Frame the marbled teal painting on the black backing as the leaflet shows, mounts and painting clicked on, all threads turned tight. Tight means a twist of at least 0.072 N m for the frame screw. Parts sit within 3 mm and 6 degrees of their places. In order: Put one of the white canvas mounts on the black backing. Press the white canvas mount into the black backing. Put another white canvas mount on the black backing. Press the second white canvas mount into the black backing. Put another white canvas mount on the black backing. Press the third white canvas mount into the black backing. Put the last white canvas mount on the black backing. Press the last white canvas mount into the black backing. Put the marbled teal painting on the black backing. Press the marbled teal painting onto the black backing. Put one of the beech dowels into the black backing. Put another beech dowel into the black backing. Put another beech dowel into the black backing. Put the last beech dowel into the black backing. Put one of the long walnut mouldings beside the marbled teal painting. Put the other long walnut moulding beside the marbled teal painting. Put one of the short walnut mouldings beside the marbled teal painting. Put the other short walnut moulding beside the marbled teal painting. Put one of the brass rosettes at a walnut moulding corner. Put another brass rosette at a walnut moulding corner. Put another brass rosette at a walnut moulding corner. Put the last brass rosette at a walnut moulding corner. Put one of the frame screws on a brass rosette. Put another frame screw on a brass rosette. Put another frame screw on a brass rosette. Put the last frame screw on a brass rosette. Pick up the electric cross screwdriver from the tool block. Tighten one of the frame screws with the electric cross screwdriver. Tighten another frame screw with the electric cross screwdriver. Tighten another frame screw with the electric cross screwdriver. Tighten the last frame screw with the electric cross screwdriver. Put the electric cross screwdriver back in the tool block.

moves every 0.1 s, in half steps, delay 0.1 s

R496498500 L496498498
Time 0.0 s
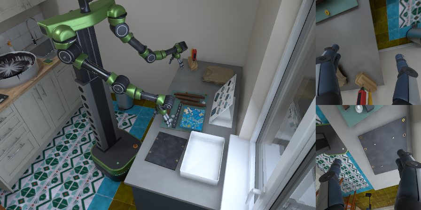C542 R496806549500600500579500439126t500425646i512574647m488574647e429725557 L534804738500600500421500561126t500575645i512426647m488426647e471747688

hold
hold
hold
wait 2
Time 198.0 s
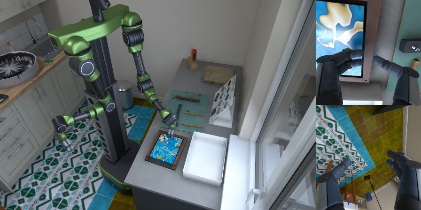C542 R334808488518594471575468443084t500449646i512550647m488550647e400763553 L518843550500600500538500592020t500518629i512481631m488481631e465762603

Lt500501501
hold
hold
hold
L503498508499482497500t500501500
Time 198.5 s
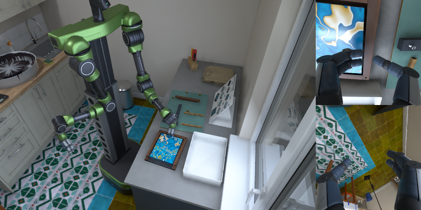C542 R334808488518594471575468443084t500449646i512550647m488550647e400763553 L518842550500600500538500592021t500519630i512481631m488481631e465762603

L507496519497464496500
L518494537494442495500
L530494558492428494500
L542496584488420492500
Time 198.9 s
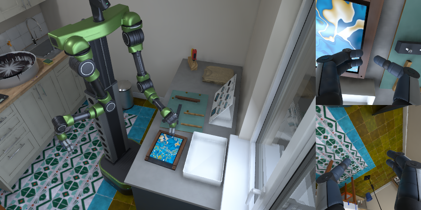C542 R334808488518594471575468443084t500449646i512550647m488550647e400763553 L519841553502600498520501598022t500520630i512481631m488481631e466762605

L553496604487416490500
L558498620485414489500
L563498629484412486500
L563502634484412486500
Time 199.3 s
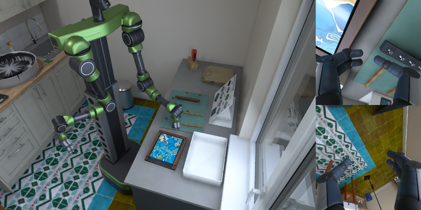C542 R335808488518594471575468443084t500449646i512550647m488550647e400763553 L527841566508600494481508598022t500520630i512481631m488481631e465763611

L561504633486410487500
L559506627487410490500
L553506622487410494500
L547506615486410496500
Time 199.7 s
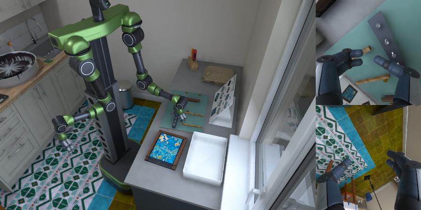C542 R334808488518594471575468443084t500449646i512550647m488550647e400763553 L537841586518598492438518577022t500520630i512481631m488481631e464764617

L543508611487410499500
L539508609488410501500
L535506609489412506500
L532504610489412508500
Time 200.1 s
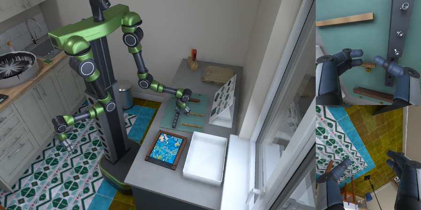C542 R335808488518594471575468443084t500449646i512550647m488550647e400763553 L546843606523597495408523532022t500520630i512481631m488481631e468764621

L529502611489412510500
L528500615490410511500
L529498622491410514500
L528494628491412515500
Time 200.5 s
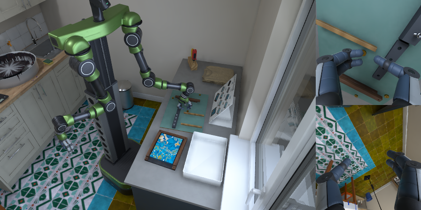C542 R335808488518594471575468443084t500449646i512550647m488550647e400763553 L550844621519598499402519490022t500520630i512481631m488481631e473763624

L528492633492412516500
L526488632492412516500
L525486629492412516500
L523484619492414516500
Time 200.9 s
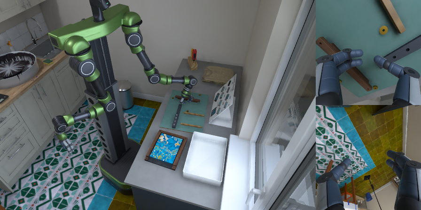C542 R335808489518594471575468443084t500449646i512550647m488550647e400763553 L555843644509600501420508440022t500520630i512481631m488481631e486758635

L519482604493416514500
L514482579495422511500
L508482554497432507500
L502486529498454504500
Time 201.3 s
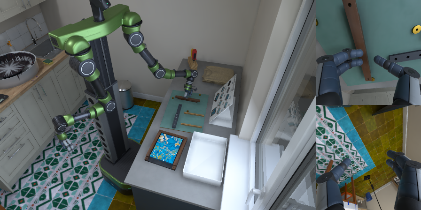C542 R335807489517594470575468443084t500449646i512550647m488550647e400763553 L559841659501600500454501411022t500520630i512481631m488481631e492754643

hold
L497496505
hold
hold
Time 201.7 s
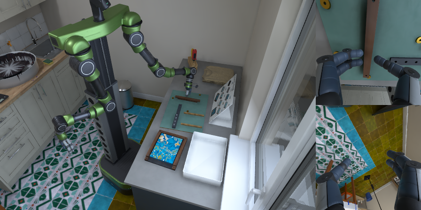C542 R335808489517594470575468443084t500449646i512550647m488550647e400763553 L559839662500600500468500405022t500520630i512481631m488481631e491754644

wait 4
L496496498
hold
hold
hold
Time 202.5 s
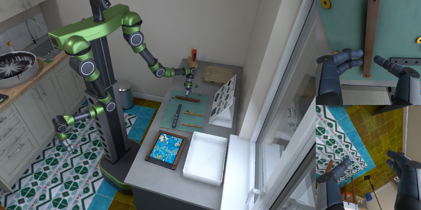C542 R335808489517594470575468443084t500449646i512550647m488550647e400763553 L559839662500600500468500405022t500520630i512481631m488481631e491754644

L496514498
L496530498
L496542498
L498546499
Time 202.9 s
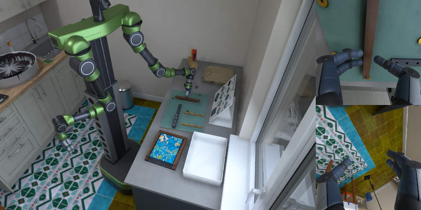C542 R335808489517594470575468443084t500449646i512550647m488550647e400763553 L558843662500600500468500405022t500520630i512481631m488481631e492753645

L498540499
L497532501
L497518501
L496510500
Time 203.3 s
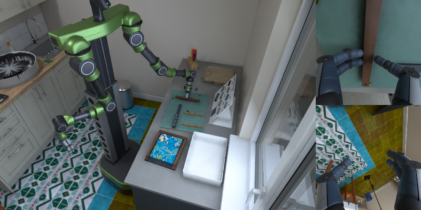C542 R335808489517594470575468443084t500449646i512550647m488550647e400763553 L558849662500600500468500405022t500520630i512481631m488481631e496751646

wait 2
L498498499
hold
Lt500496500i500504500m500504500
Lt500495500i500505500m500505500
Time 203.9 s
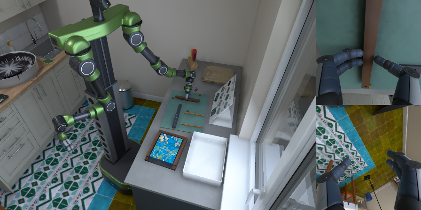C542 R335808489517594470575468443084t500449646i512550647m488550647e400763553 L558849662500600500468500405021t500520630i512482631m488482631e496751646

Lt500495500i500505500m500505500
Lt500499499i500501499m500501499
Lt500497498i500502498m500502498
hold
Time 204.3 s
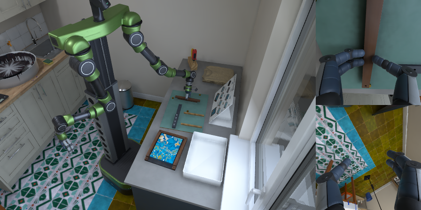C542 R335808489517594470575468443084t500449646i512550647m488550647e400763553 L558849662500600500468500405015t500516629i512484631m488484631e496751646

Lt500497499i500503499m500503499
L498498499t500497499i500503499m500503499
Li500504499m500504499
L498496499t500496498
L498494499
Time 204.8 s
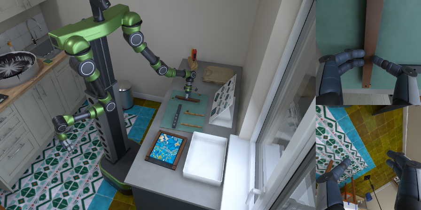C542 R335808489517594470575468443084t500449646i512550647m488550647e400763553 L558849662500600500468500405014t500516629i512484631m488484630e496751646

L498492499t500494497i500505498m500505498
L498490499
L497480501
L497470501
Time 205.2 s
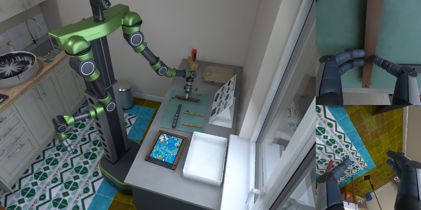C542 R335808489517594470575468443084t500449646i512550647m488550647e400763553 L559848662500600500468500405014t500516629i512484631m488484631e495752646

L496458500
L496452498
L498460499
hold
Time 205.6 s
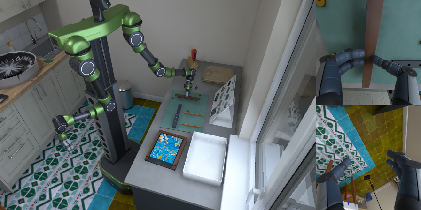C542 R335808489517594470575468443084t500449646i512550647m488550647e400763553 L558842662500600500468500405014t500516629i512484631m488484631e491754644

hold
hold
hold
L487472485500490500500
L475446468500482500500
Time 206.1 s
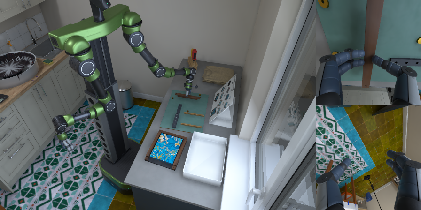C542 R335808489517594470575468443084t500449646i512550647m488550647e400763553 L558840662500600500468500405014t500516629i512484631m488484631e491755644

L460418444500470500500
L451402426501462498500
L446392413500458500500
L445386410500456500500
